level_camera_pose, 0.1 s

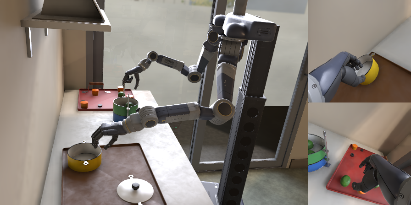R -101 585 1683, -7 95 -29, -99 -10 -10, 36, tips 15 12 124, 14 81 125, 7 43 74, -10 40 66, -21 40 59. L -164 619 1028, -37 93 0, 93 37 0, 24, tips 15 -27 124, 21 -67 126, 4 -66 125, -13 -67 122, -28 -69 109. Base. Camera 706, 3 37 93, 100 -9 0
R475646671493595471401490490036t500500500i500500500m500500500r500500500l500500500 L459655507463593500593537500024t500500500i500500500m500500500r500500500l500500500 B500500500

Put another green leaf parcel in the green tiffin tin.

R469650683496596472403490479035t499500500 Li500499500
